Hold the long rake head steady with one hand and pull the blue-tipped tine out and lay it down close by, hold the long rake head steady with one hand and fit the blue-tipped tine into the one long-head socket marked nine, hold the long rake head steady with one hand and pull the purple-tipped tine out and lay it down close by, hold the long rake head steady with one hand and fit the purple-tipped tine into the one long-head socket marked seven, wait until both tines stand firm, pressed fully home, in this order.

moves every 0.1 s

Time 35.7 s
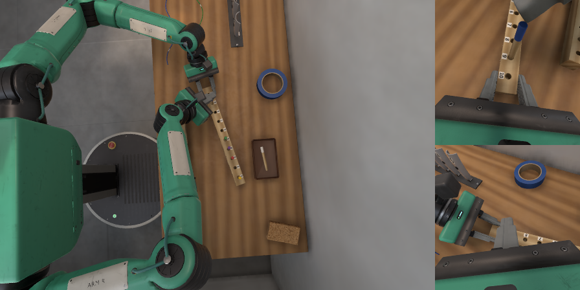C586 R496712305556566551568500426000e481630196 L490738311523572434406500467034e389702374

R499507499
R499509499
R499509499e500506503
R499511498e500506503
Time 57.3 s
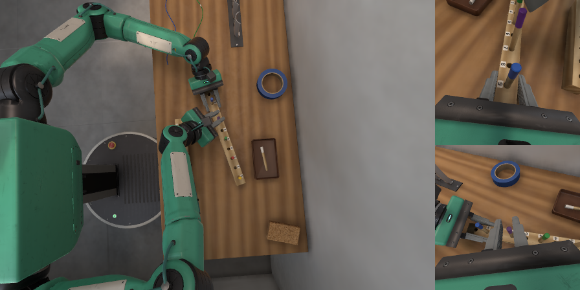C586 R502712288560565546561500421018e482623187 L495738298526564428406500467035e393711368

hold
R499499499500500500482
hold
R499499499
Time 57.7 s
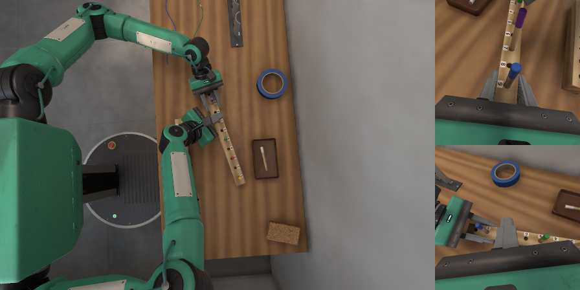C586 R502712288560565546561500421000e482623187 L495738298526564428406500467035e393711368

hold
R499500499
R499503499
R499507499
R499509499
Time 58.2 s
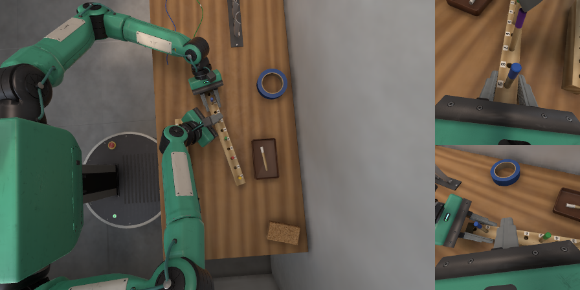C586 R502714288560565546561500421000e482624187 L495738298526564428406500467035e393711368

R499509499
R499511498
R499514498e501509504
R499516498e501508504
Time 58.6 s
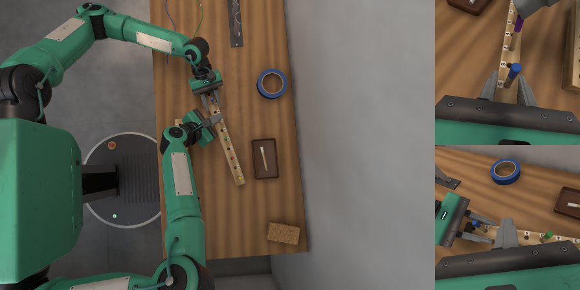C586 R502716288561564547561500421000e483627187 L495738298526564428406500467035e393711367

R499514498e501508504
R499513498
L500501499
hold
hold
